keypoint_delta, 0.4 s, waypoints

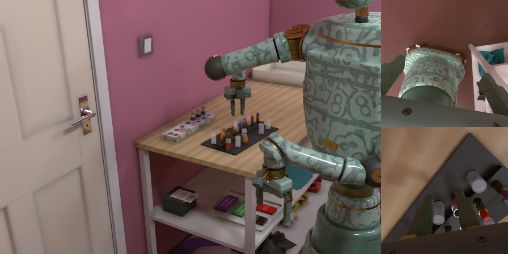R 181 727 1926, 0 100 0, 98 0 19, 31. L 222 784 1222, 0 100 0, -55 0 84, 110. Base. Camera 801, -2 38 93, 100 4 0

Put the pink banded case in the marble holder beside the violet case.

R515500475502500522500499476 L500500500 B500500500
